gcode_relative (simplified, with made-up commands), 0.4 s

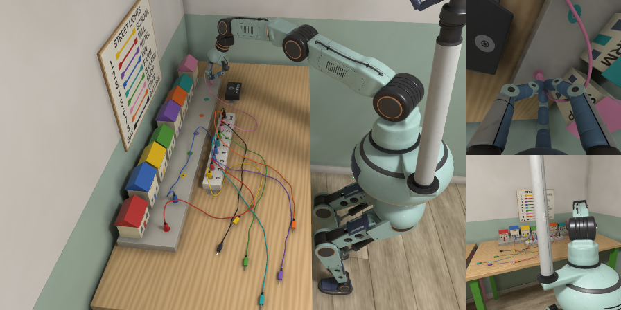R 643 -402 836, 35 -1 -94, 94 1 35, 1, tips 0 -7 145, 8 4 145, -8 5 145. Base. Camera 329 1077 1790, 11 -71 -69, -99 -13 -2

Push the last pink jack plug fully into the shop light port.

G91 G1 X-0.4 Y0.4 Z-9.7 A0.0 B0.0 C0.0 S2.6
M100 (thumb) 0.0 3.9 -2.5
M100 (index) -5.7 -2.8 -5.1
M100 (middle) 5.5 -3.4 -5.1
